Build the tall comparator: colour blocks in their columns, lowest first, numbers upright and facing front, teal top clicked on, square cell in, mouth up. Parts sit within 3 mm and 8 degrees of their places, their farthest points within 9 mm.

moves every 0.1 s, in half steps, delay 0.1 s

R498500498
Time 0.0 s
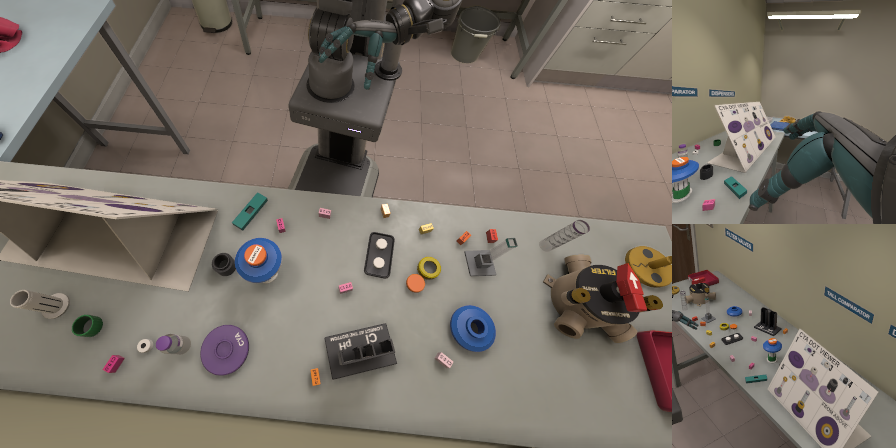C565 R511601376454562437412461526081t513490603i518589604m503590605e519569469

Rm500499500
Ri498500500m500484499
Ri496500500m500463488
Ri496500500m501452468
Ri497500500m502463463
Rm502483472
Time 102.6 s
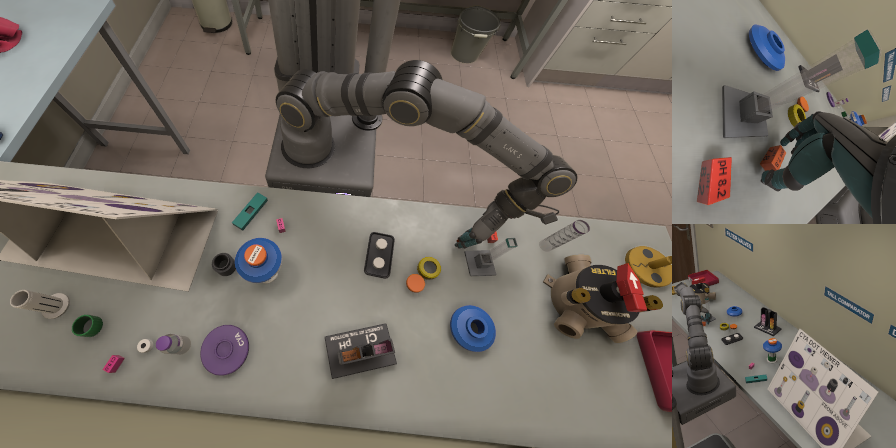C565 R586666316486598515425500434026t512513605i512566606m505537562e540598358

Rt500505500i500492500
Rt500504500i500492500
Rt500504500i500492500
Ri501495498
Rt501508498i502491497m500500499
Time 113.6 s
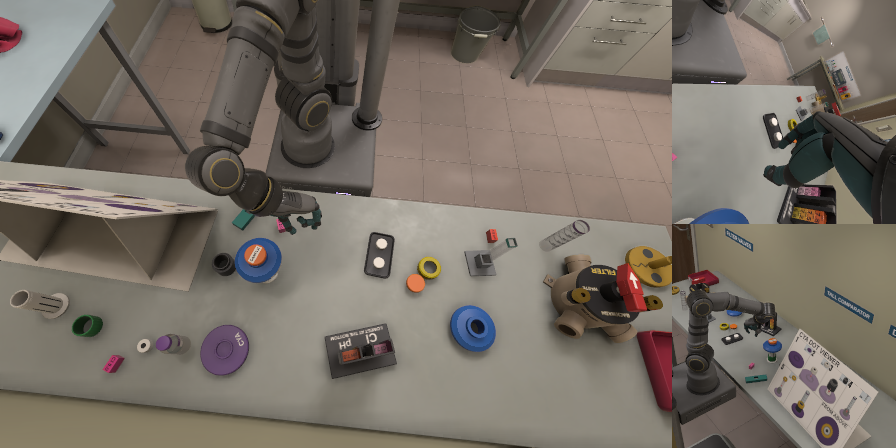C565 R489637311505598479597500523018t513518604i513560605m505536563e488563379

R414576580
R426582558
R448572534
R471552517
R486530507
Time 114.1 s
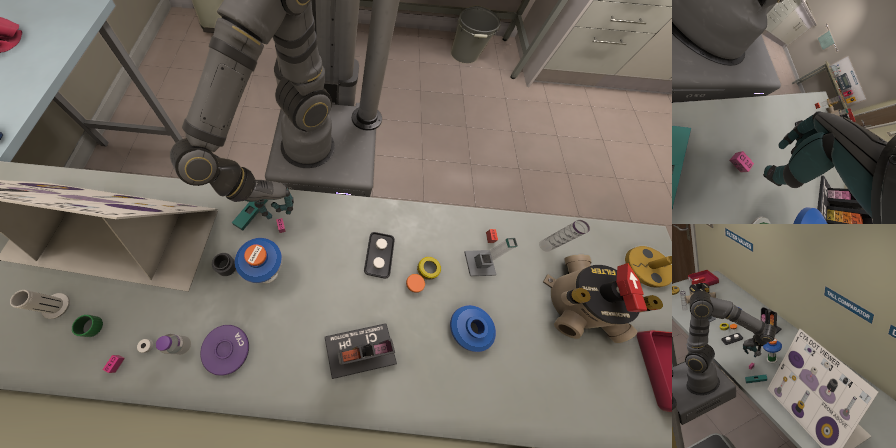C565 R475651324506598480597499526018t513518604i513560605m505536563e485563379

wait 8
R499500498
hold
hold
hold
R500510498
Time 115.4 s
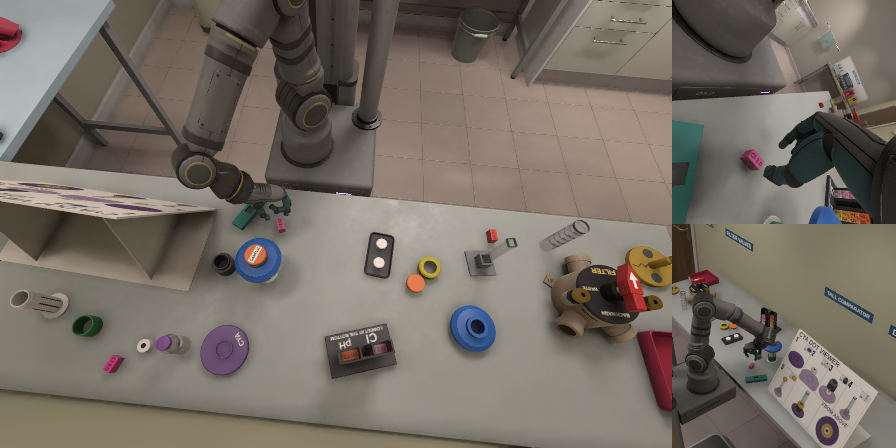C565 R474654325505598480597500526018t513518604i513560605m505536563e482563378

R500520498
R502538499500498500500
R503550497
R501552496498498500500
R500546498
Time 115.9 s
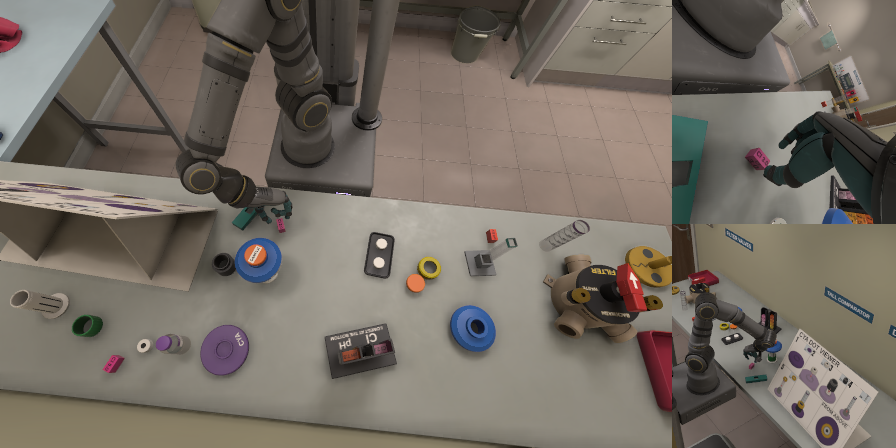C565 R474659325505598480597500526018t513518604i513560605m505536563e480564376

R498534500
R500522500
hold
hold
hold
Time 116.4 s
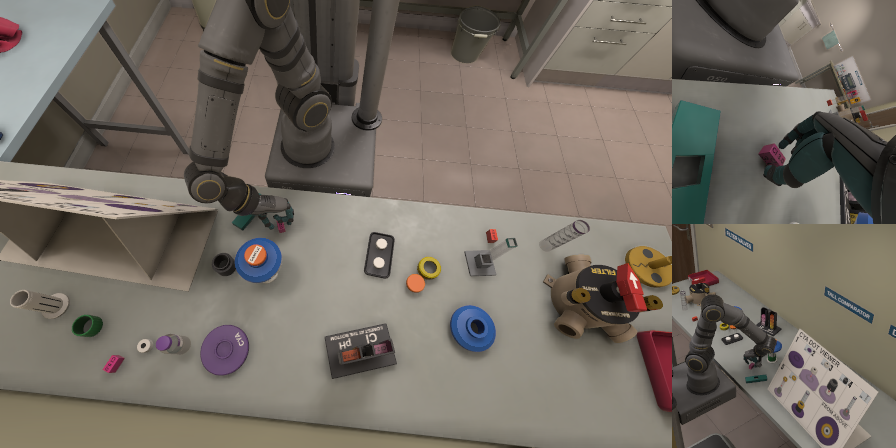C565 R474666324506598480596500527018t513518604i513560605m505536563e475565373

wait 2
Rt500505500i500496500
hold
Ri500496500
Rt500504500i500496500
Rt500504500i500496500
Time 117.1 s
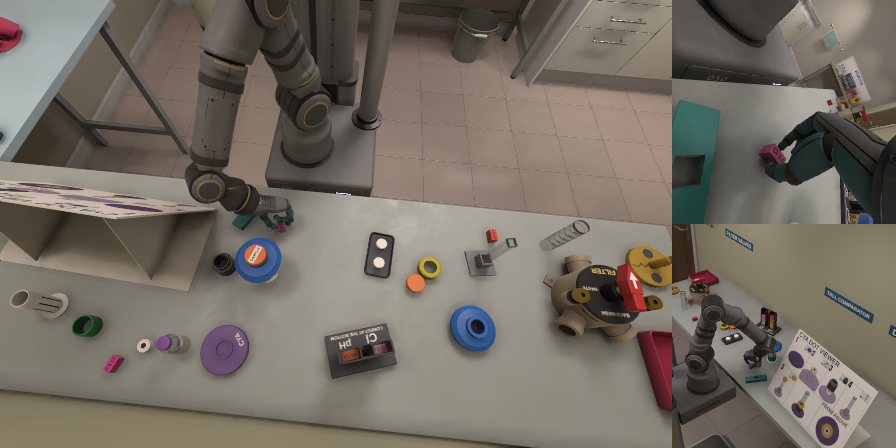C565 R474666324506598479596500527012t513522604i513557605m505536563e475565373

Ri500495500
Rt500503500i500495500
Rt499504500i500495500
Rt499500500i500499500
Rt500505498i501494498m500500499
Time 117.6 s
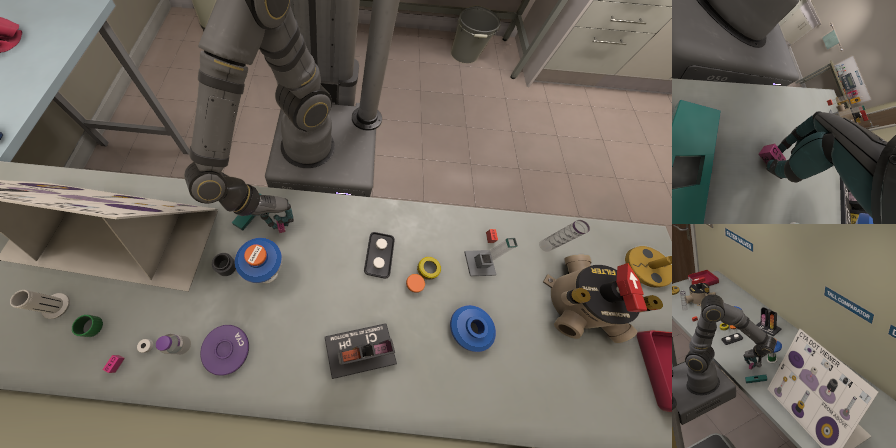C565 R474666324506598479596500527006t513526605i513552606m505536563e475565373

Rt502510497i502490496m500500497
Rt502514495i502487495
Ri502489496m500500497
Ri502489496m500500497
Rt501513496i502488496
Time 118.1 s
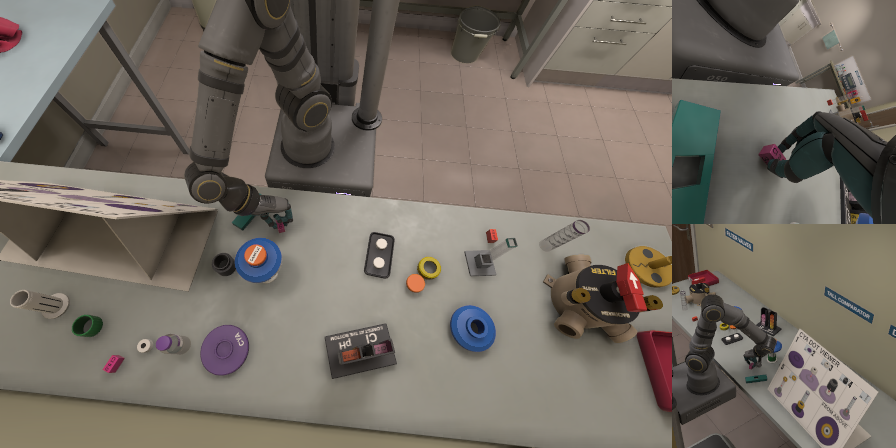C565 R474666324506598479596500527004t513527604i513550605m505537560e475565373

Rm500500497
hold
hold
R498492500m500500498
R501482496
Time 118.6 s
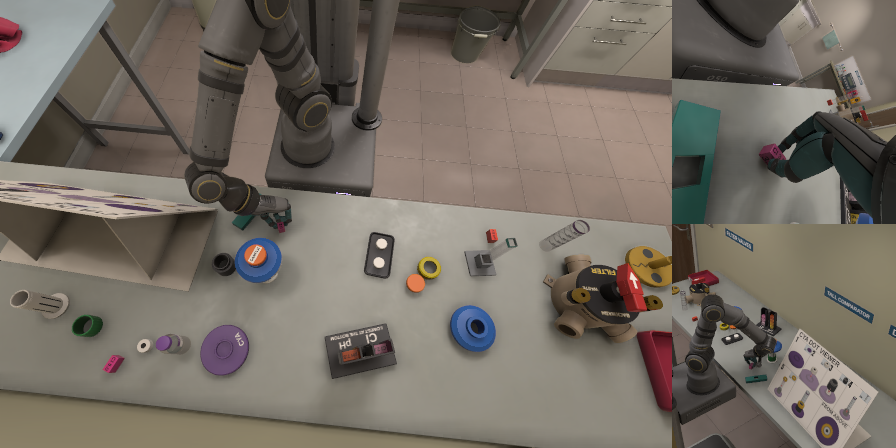C565 R474666324506598480596500527004t513528604i513550605m505537556e475565373

R512458486500504500500
R527438474500512500500m500500498
R541420459500526500500
R550410447500538500500
R556404434500548498500
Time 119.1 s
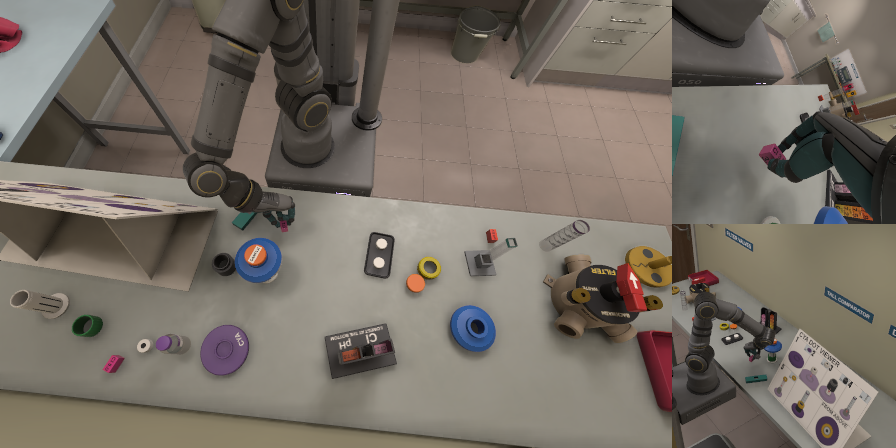C565 R478656320504598479598500519004t513528604i513550605m506537553e481564376

R558402424500552498500
R561404414500552498500
R563406406499552498500
R562412400499552498500
R561420396499554498500
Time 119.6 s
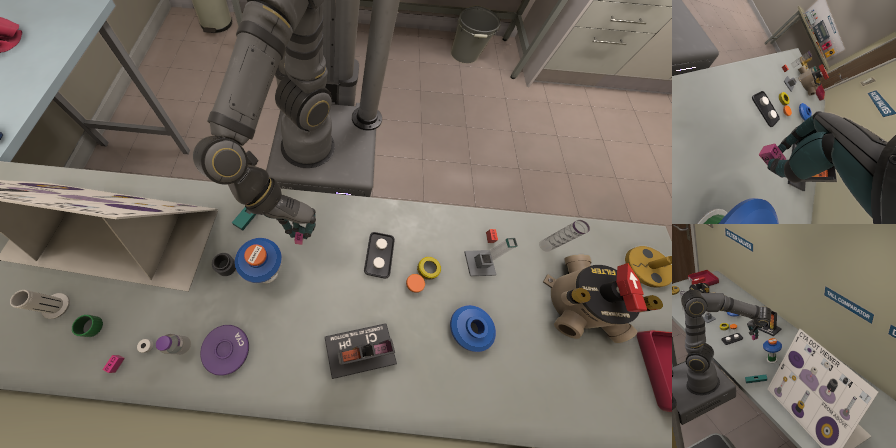C565 R490637304496598480599500484004t513528604i513550605m506537553e492563383

R560430393499554498500
R558440391499554498500
R558454393498552500500
R557466395498552500500
R557478397498554500500
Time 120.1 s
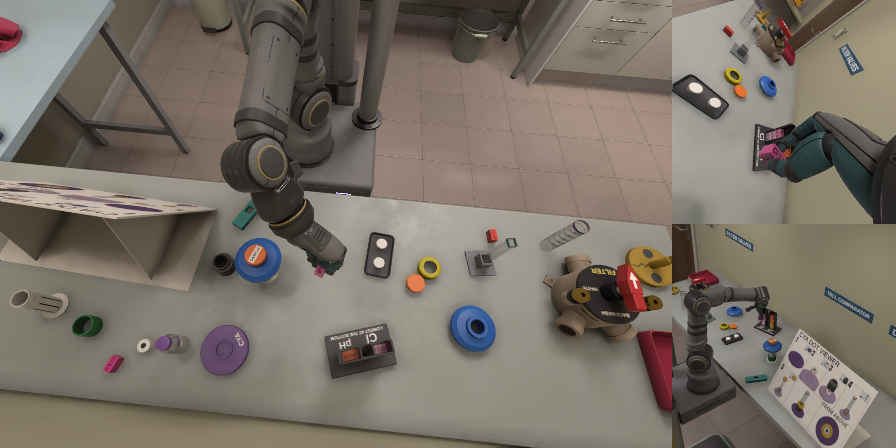C565 R501624284490598483587500450004t513528604i513550605m506537553e490563380

R558488401496554499500
R558498407496554499500
R561510414496552499500
R561520422496552499500
R561530431496552499500
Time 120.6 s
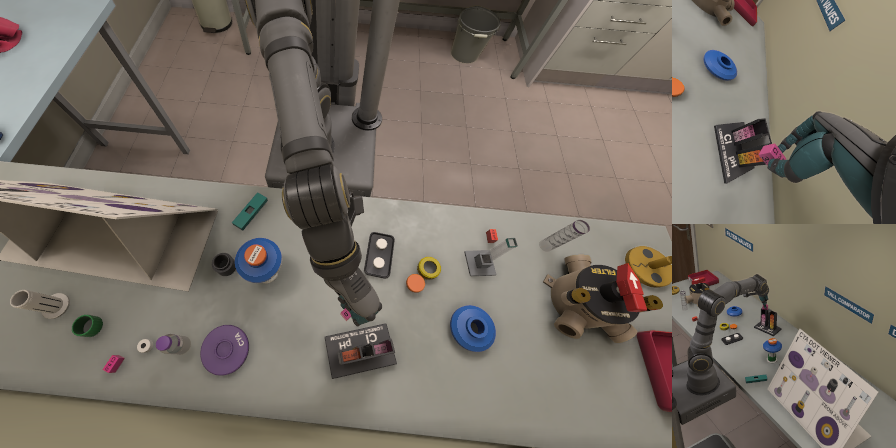C565 R513623266484598487563500422004t513528604i513550605m506537553e484565367

R560536441496554499500
R555538452498554501500
R548540463498552501500
R538538472498548501500
R527532482498536501500
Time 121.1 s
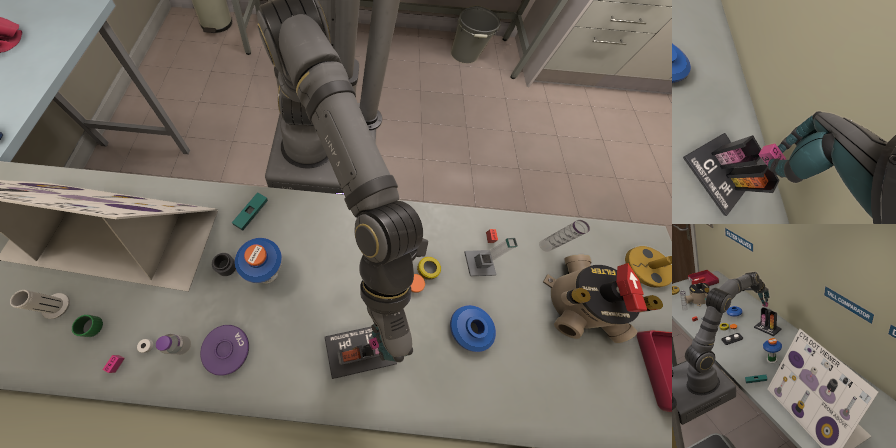C565 R524629256481598493531499405004t513528604i513550605m506537553e490570355

R515522489
R507514496498510500500
hold
hold
hold
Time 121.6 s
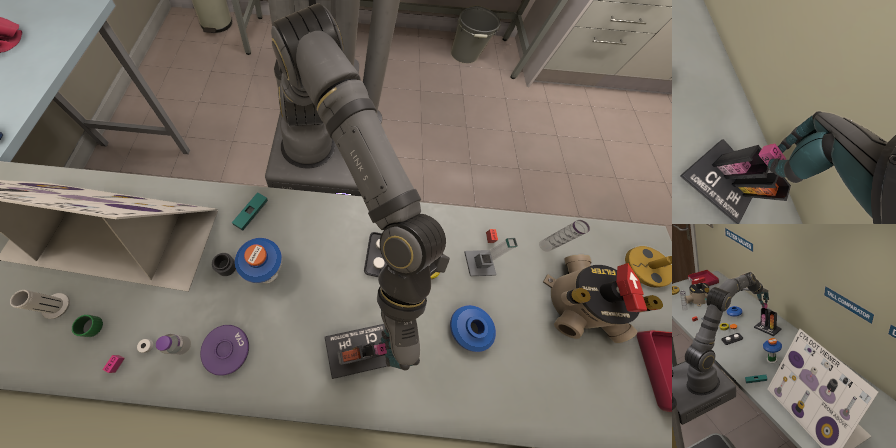C565 R527633254480598494519498402004t513528604i513550605m506537553e495573351

Rt502512496m500501499
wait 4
R498498501
hold
hold
hold
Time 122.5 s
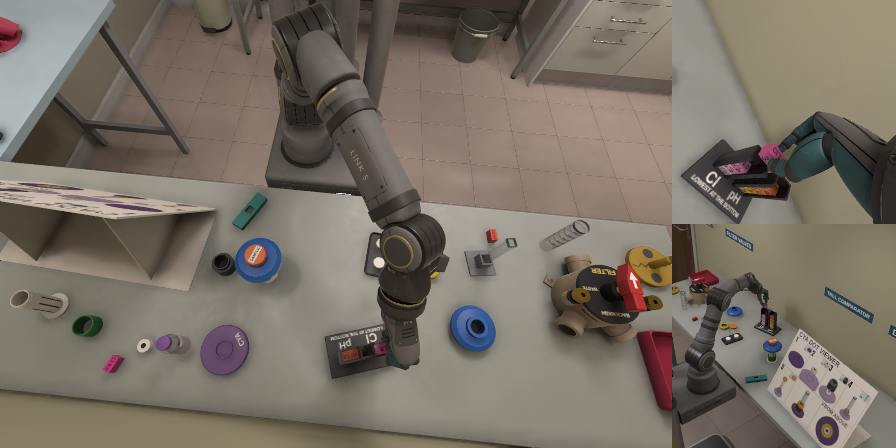C565 R527633254480598494519498402004t513528604i513550605m506538552e495573351

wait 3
R496508501500498500500
R494516500498496500500
R494520500
R494520500
R496516499e493502494
R498514500
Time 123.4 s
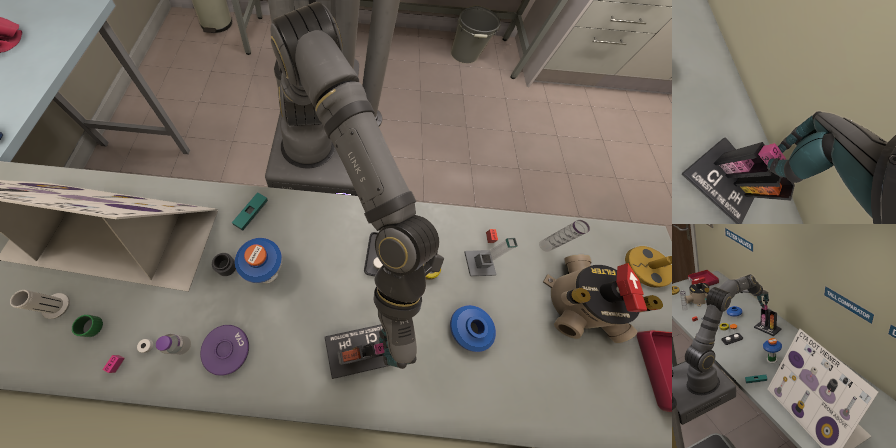C565 R527636254480598493521497402004t513528604i513550605m506538552e495572351

R498510500
hold
hold
hold
hold
Rt501506498i501494498
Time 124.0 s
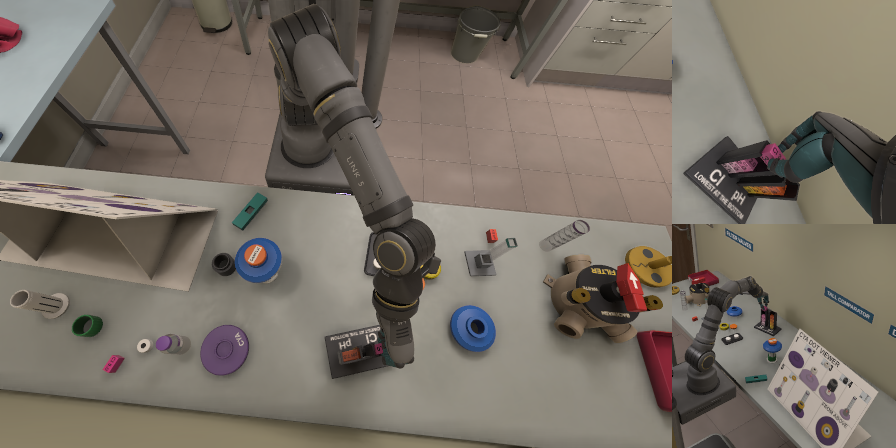C565 R527638254480598493521497402004t513528604i513550605m506538552e494573351

Rt501500500i500499500
Rt500499500i500501500
Rt500499500i500502500
Rt500498500i500502500
Rt500497500i500503500
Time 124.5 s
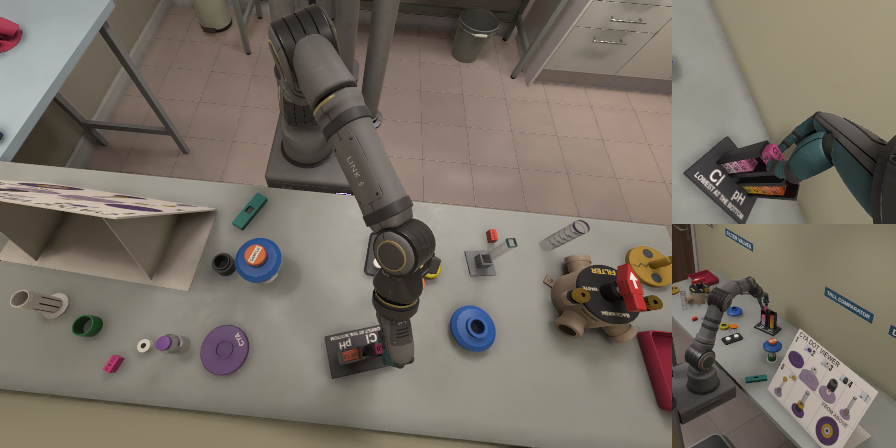C565 R527638254480598493521497402008t514525604i513553605m506538552e494573351

Rt500495500i500506500m500499504
Rt499496500m500499503
Rm500500506
Rm500500505
Rt500499500m500500505
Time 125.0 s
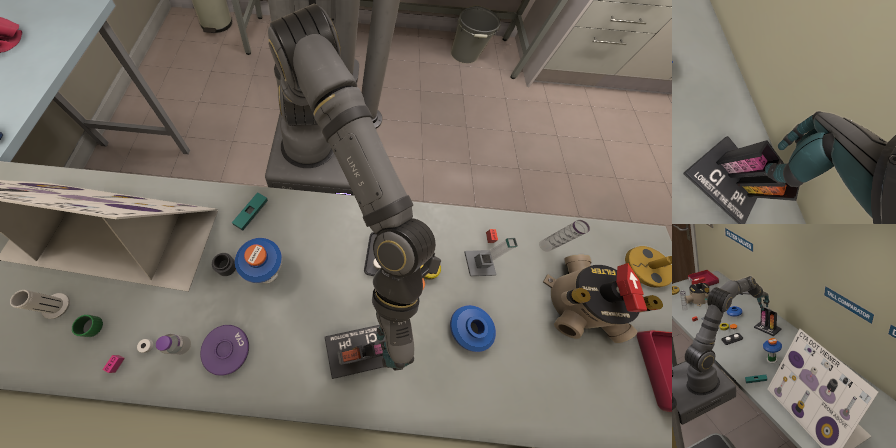C565 R527638254480598493521497402015t513521604i513559605m506537557e494573351

Rm500500504
Rm500500503
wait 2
R498490500t500498500i500501500
R494482499
R482472498499512496500
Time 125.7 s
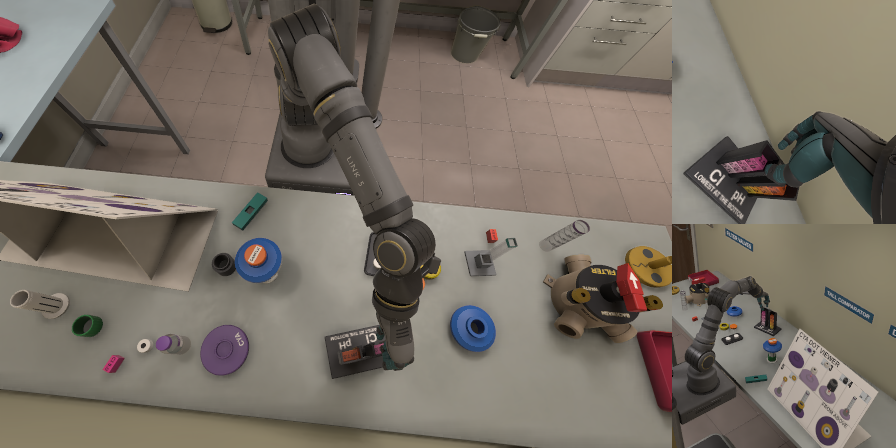C565 R527638254480598493521497402016t513520604i513559605m506537562e494573351

R468466496498526493500
R448458493495538488500
R432454491495544486500
R414450491494548484500
R402450490494550484500
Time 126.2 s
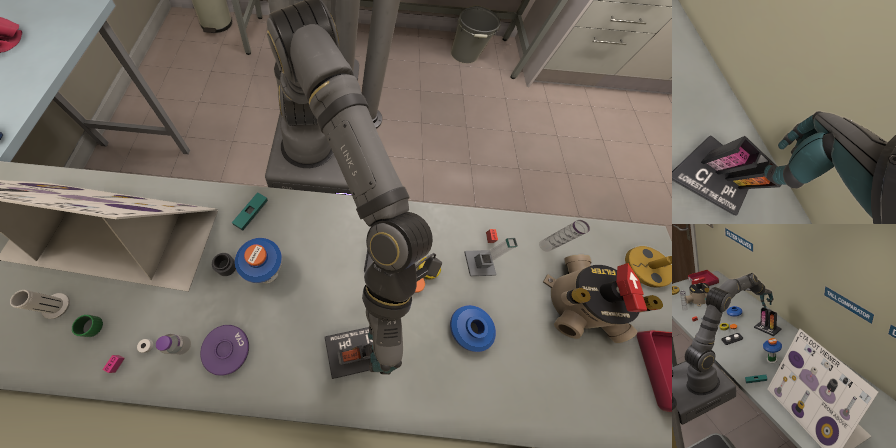C565 R520631253484599494504494400017t513518604i513560605m506537562e493571353

R391450491494550484500
R382452493493550486500
R375458496491548485500
R372462499491550487500
R370470501491550487500
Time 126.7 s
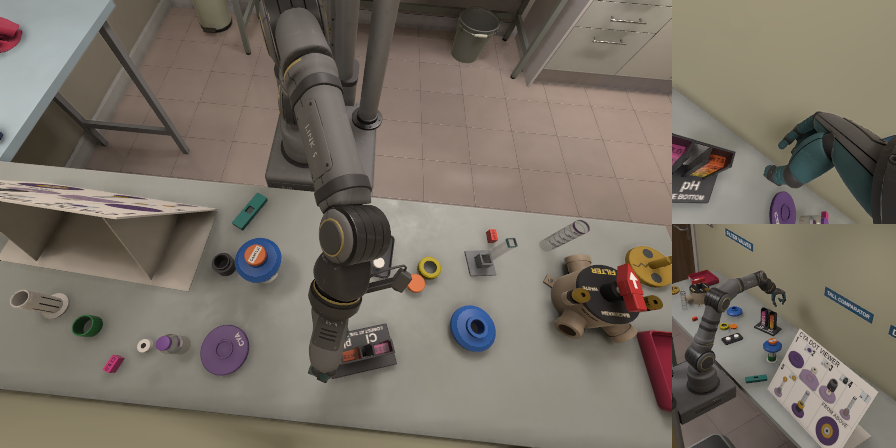C565 R500622252493600493470491405017t513518604i513560605m506537562e490569357

R369476504491550487500
R369484506489548487500
R368492510489548487500
R369500513488550489500
R370506515488550489500
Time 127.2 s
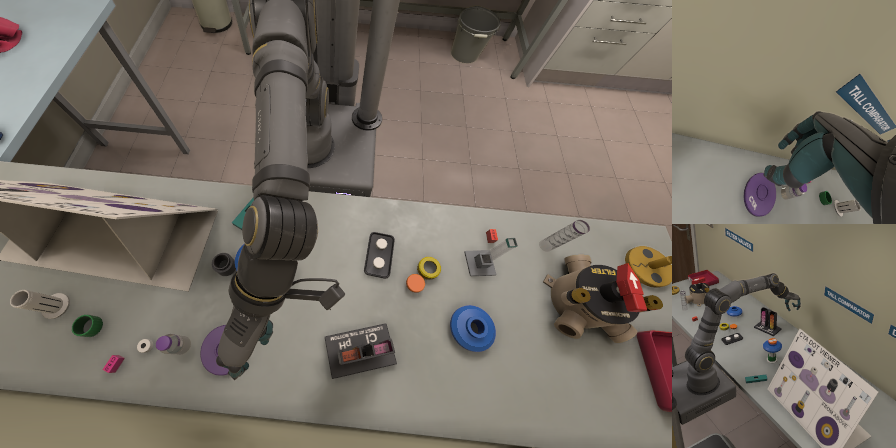C565 R474617252499599487439489421017t513518604i513560605m506537562e486568359

R372514516488550489500
R374520518486550488500
R376528518486550490500
R380534519486548490500
R384542520485548492500
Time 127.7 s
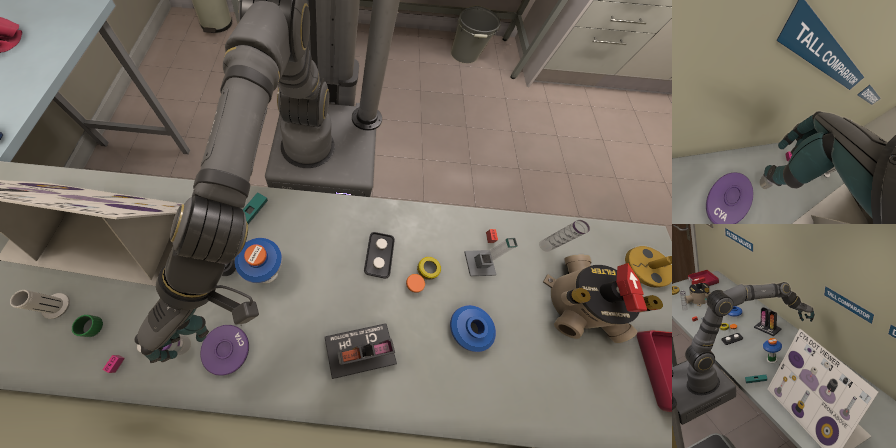C565 R449620255501598479415490448017t513518604i513560605m506537562e483569358

R386546519485550492500
R390552518485550492500
R393554517485550492500
R398558514485550494500
R403562511485548494500e473534458
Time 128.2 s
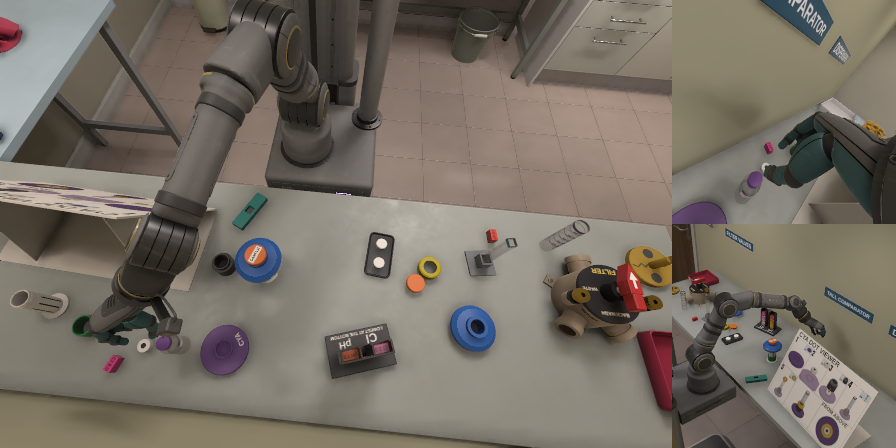C565 R426629258498595469402492480017t513518604i513560605m506537562e479572353

R409566508485548494500
R417570504485548494500
R424572500484550496500
R433574496484550498500
R445576490484548498500
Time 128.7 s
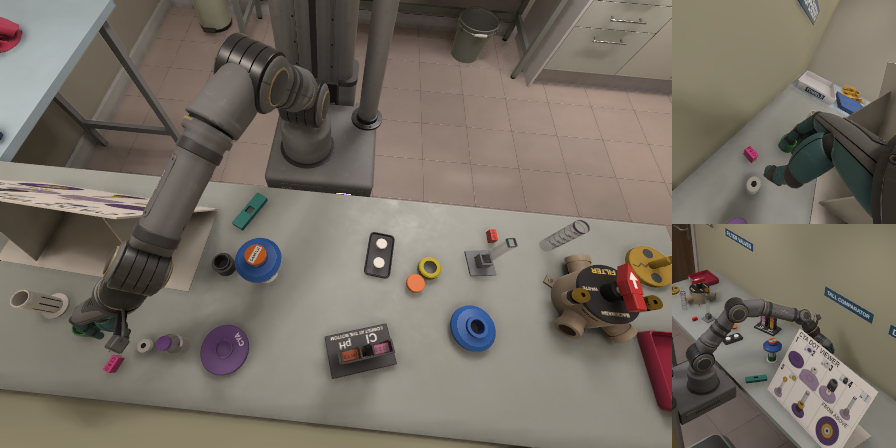C565 R407644260490591461402496518017t513518604i513560605m506537562e474582341

R456574485484544498500
R471562484488532499500
R483546487
R491528494
hold
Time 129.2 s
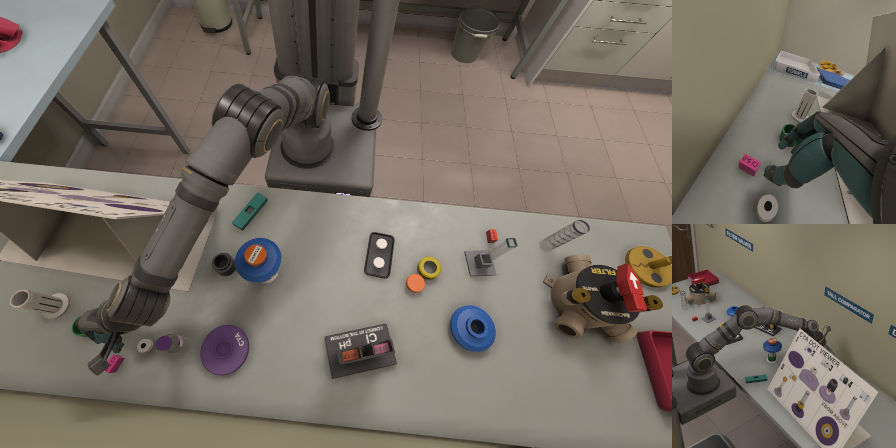C565 R399656257481588457408500540017t513518604i513560605m506537562e472592333

hold
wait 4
R502498499
hold
hold
hold
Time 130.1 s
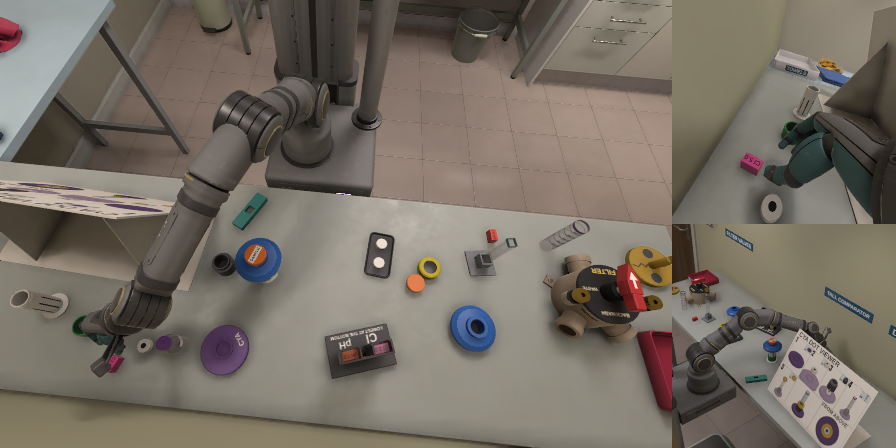C565 R399657257480588457409500541017t513518604i513560605m506537562e471593332

hold
R499506496
R497514487500498498500
R494528476
R492538467502496499500
R490540467
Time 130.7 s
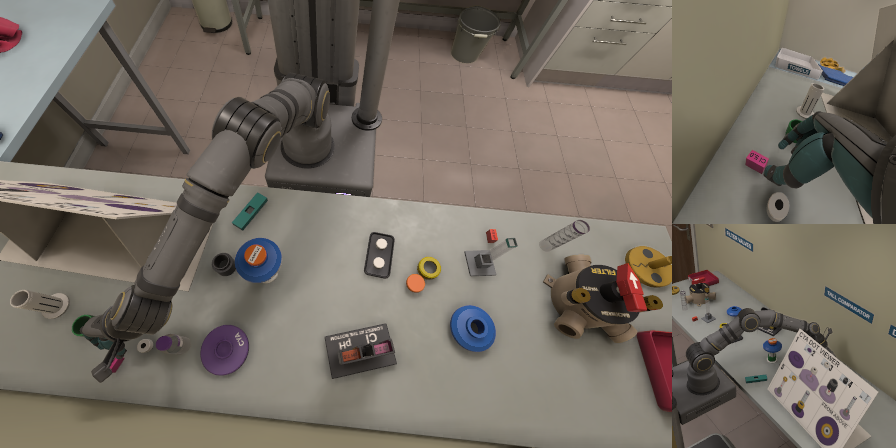C565 R399660254481588457408500540017t513518604i513560605m506537562e471595331

R491534471
R493526480500498500500
R495516486
R496508493
hold
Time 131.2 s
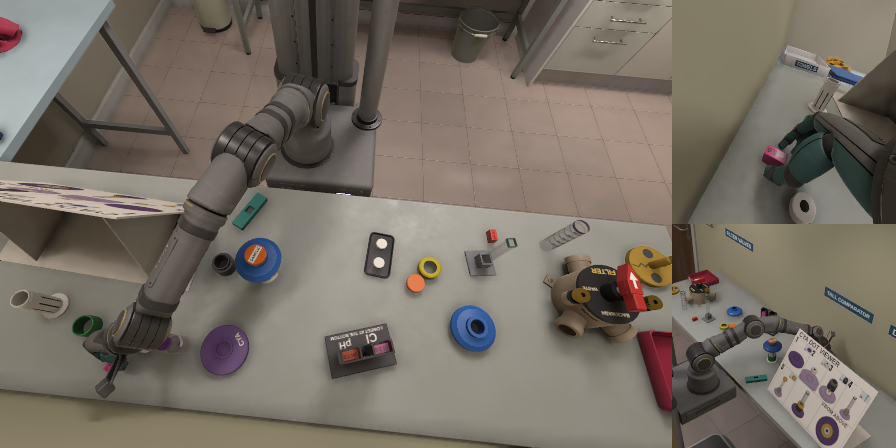C565 R397666249482589457408500539017t513518604i513560605m506537562e468604328

hold
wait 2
Rt500504500i500495500
hold
Rt500504501i500495500
Rt500503501i500494500
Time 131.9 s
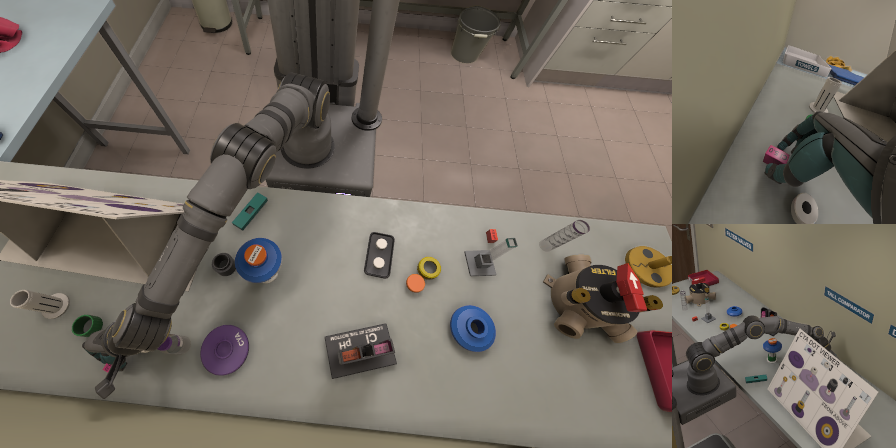C565 R397666249482589457408500539013t513521604i513556606m506537562e467605328

Rt500504500i500495500
Rt500505500i500494500
Rt500506500i501494500
Rt500501500i500497500
R500500500t500506498i501494498m500500499
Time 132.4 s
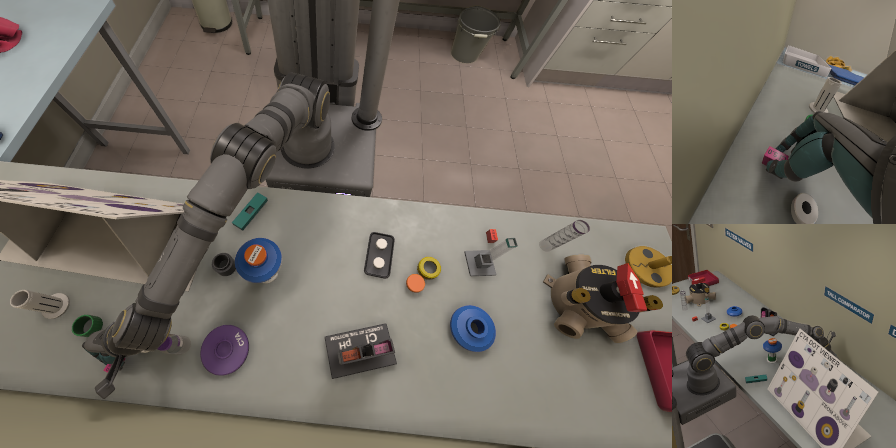C565 R397666249482589457408500539006t513525605i513550606m506537562e467605328

Rt501511496i502489495m500500497
Rt501515495i502487494
Rm500500497
Rt501515495i502486495m500500497
hold
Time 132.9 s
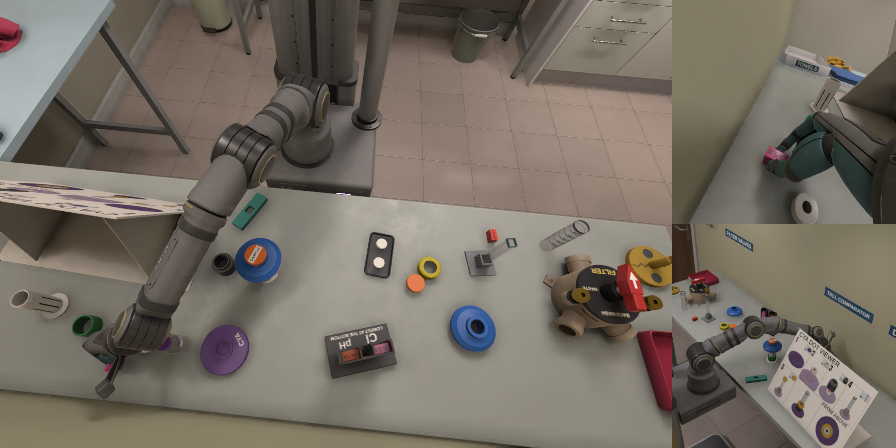C565 R397666249482589457408500539004t513526604i513549605m506537559e467605328

Rm500500497
hold
hold
R500492500t502514496m500500498
R502478500
R506448501
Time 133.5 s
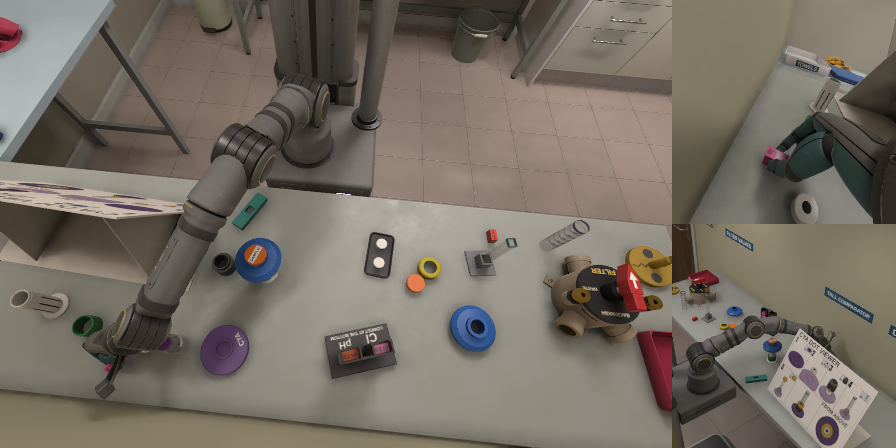C565 R397666249482589457408500539004t513526604i513549605m506537555e467605328

R516418502m500501498
R540396504
R568390507500498500500
R600404513
R620424515500498500500
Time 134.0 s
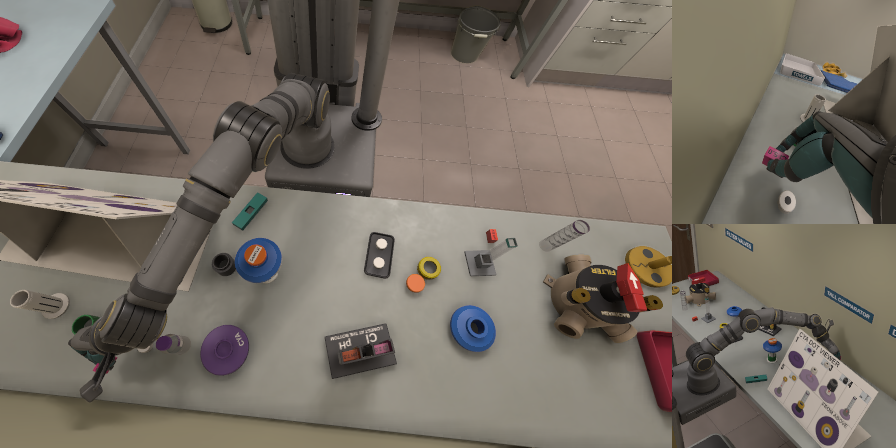C565 R406647250482588457407500538005t513526605i513549605m506538553e473593332

R636448517e566428543
R644466517500498500500
R646480518
R648490518
R648500518500498500500
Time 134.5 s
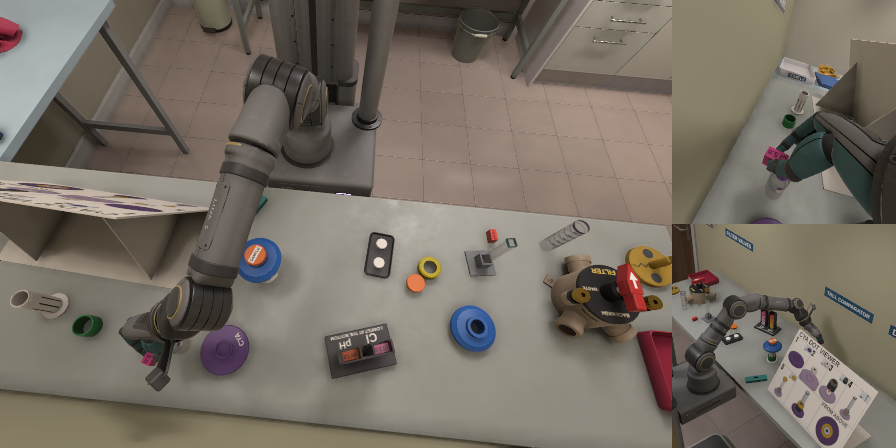C565 R431640253482588456407500537005t513526605i513549605m506538553e484582339

R649506521
R649510521
R647512522502498500500
R643514521
R632514523
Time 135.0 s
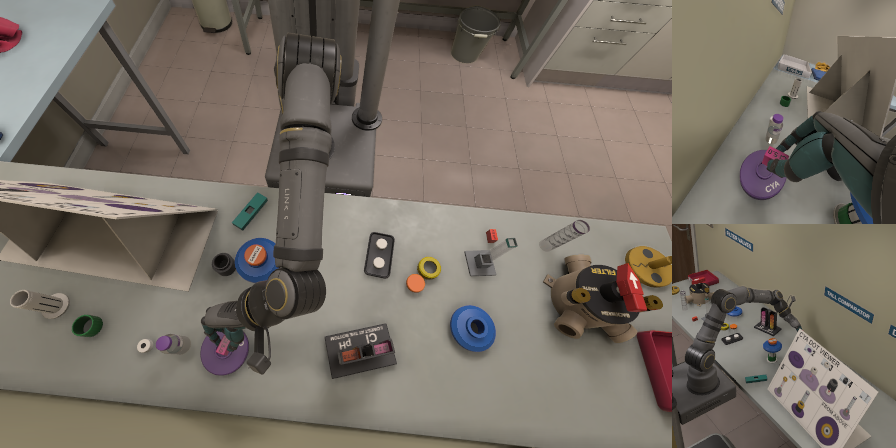C565 R461641257483588456407500536005t513526605i513549605m506538553e495577345

R609512519
R579508514
R544506507
R520502503
hold
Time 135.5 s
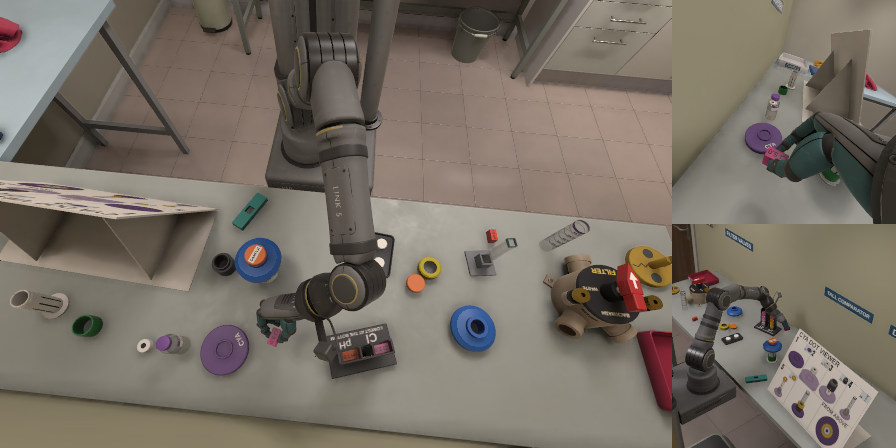C565 R479643260483588456406499535005t513526605i513549605m506538553e502577346

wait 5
R496500499
hold
hold
B499504500
B496514500
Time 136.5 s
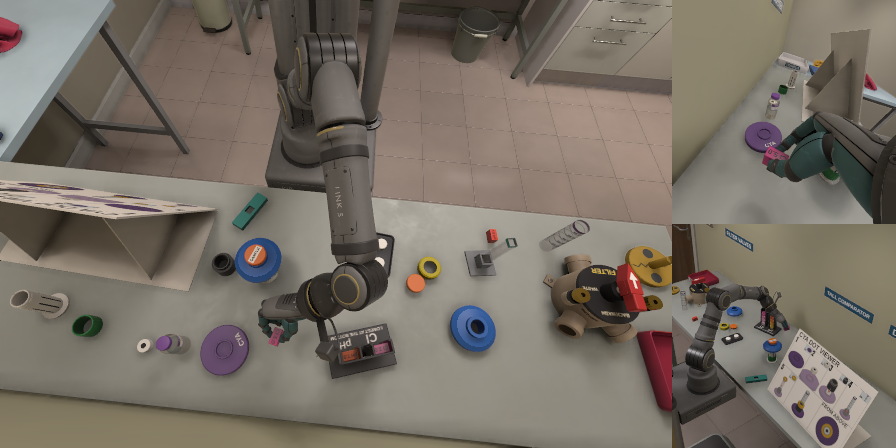C565 R480643260483588456406499535005t513526605i513549605m506538553e502577346

B492528500
B489542500
B486552500
B484558500
B483560500
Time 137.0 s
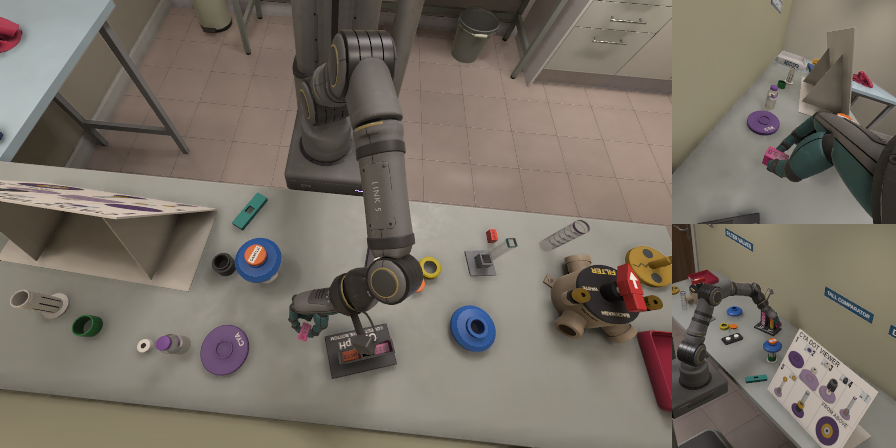C565 R495643262483588456406499535005t513526605i513549605m506538553e518577349

B484557501
B487549501
B490537500
B494523500
hold
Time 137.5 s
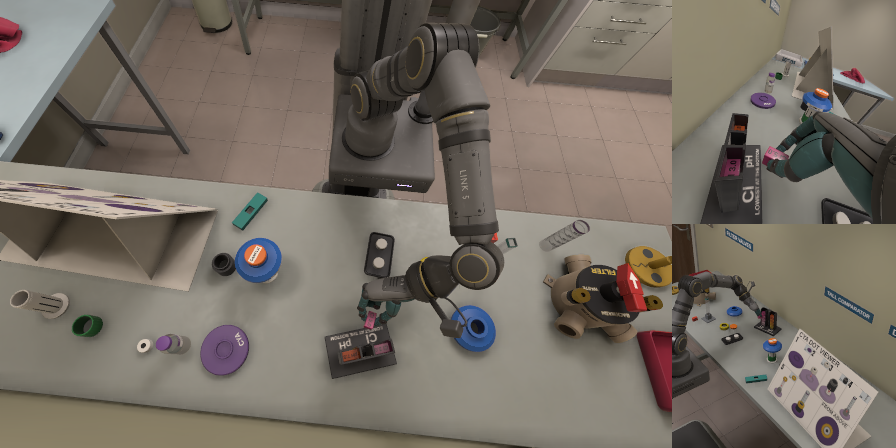C565 R524643267483588456406499535005t513526605i513549605m506538553e545577353

hold
hold
hold
hold
hold
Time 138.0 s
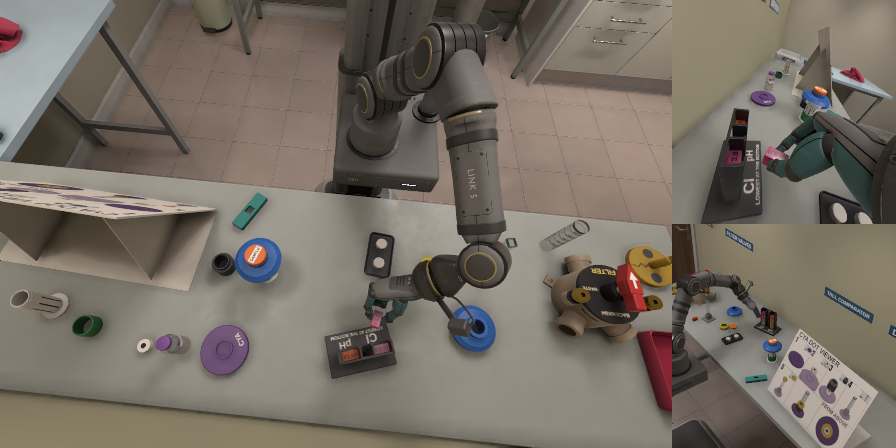C565 R526643267483588456406499535005t513526605i513549605m506538553e548577354

hold
R510508501
R525520500
R554538499
R581554500
R602566497500498500500
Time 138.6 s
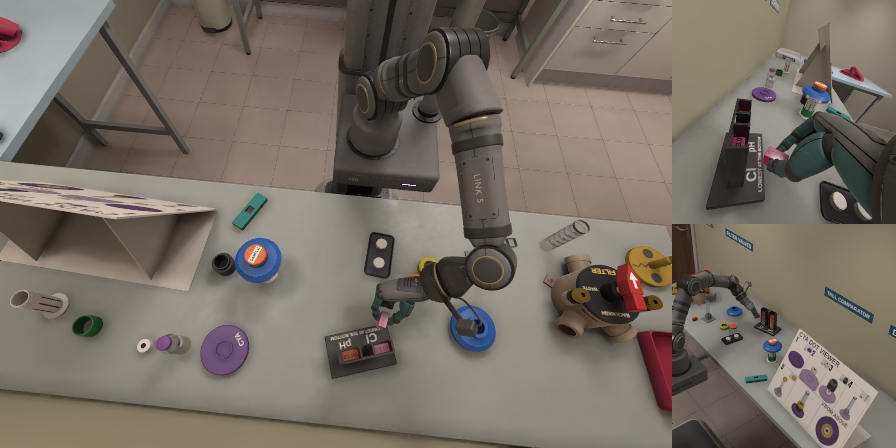C565 R531647267483588456406499535005t513526605i513549605m506538553e549578353

R608572496
R594570495
R573564496498498500500
R544550497
R523534500
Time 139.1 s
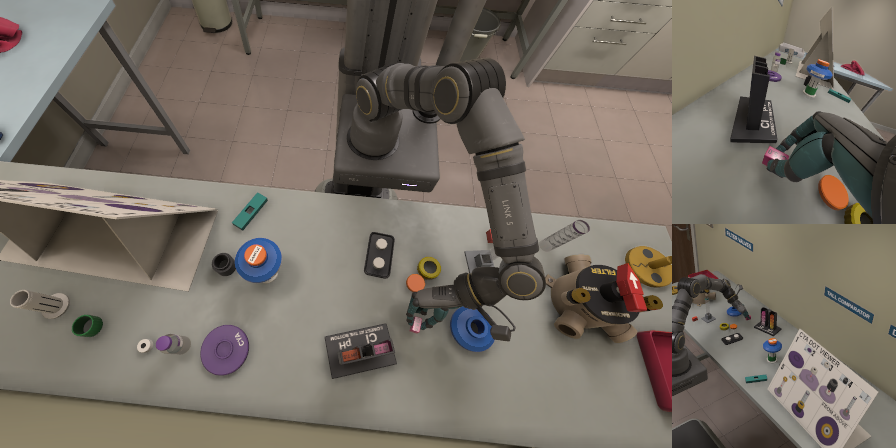C565 R549660266483588456406499534005t513526605i513549605m506538553e558587348

R508518500
hold
hold
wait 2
R498500500502500500500
R498504500
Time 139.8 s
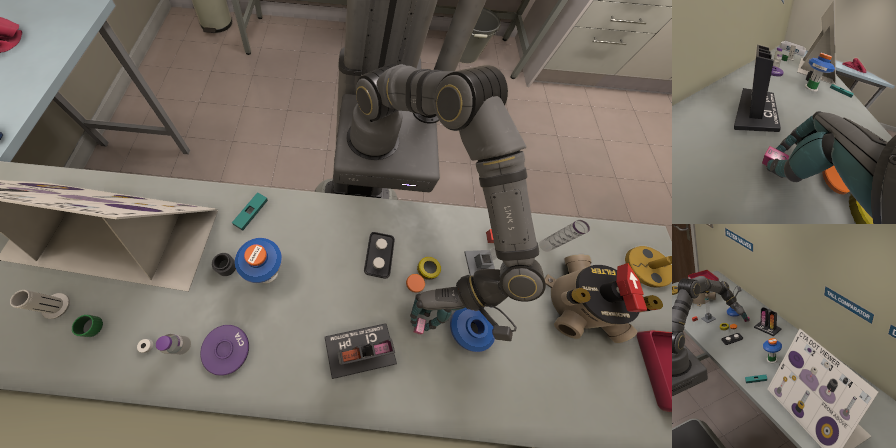C565 R551664266483588456406499534005t513526605i513549605m506538553e560590346

R498508500503500503500
R498510500
R498510500503500503500
R498508500
hold
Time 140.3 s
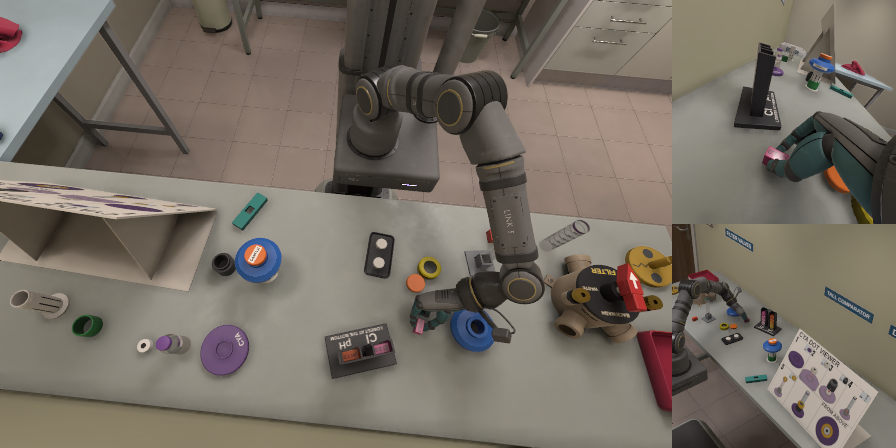C565 R551666266482589457406497534005t513526605i513549605m506538553e560591346

hold
hold
Rt501511497i502489497
Rt500504499i500496499
Rt500499500i500501500
Rt500499500
